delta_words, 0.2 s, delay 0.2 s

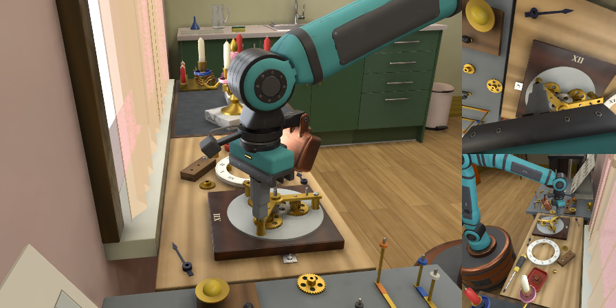R 40 345 563, 0 100 0, -58 0 82, 0. Camera 417, -1 39 92, 100 3 0

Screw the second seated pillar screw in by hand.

R up 3 away 1 ccw 53
